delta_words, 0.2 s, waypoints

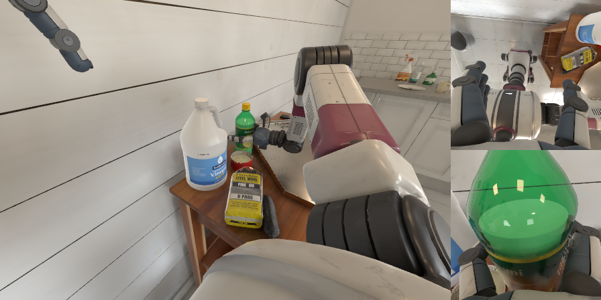R 50 358 698, -88 9 47, 48 1 88, 85, tips 0 -54 145, 23 49 147, 0 49 146, -23 49 146. L -200 19 151, 0 100 0, 61 0 79, 126, tips 0 76 145, 23 -74 147, 0 -74 147, -23 -74 147. Camera 464, 0 54 84, 100 0 0

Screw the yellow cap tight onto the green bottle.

R right 0 tipaway 0 close 4t500501500i500499500m500499500r500499500 L right 0
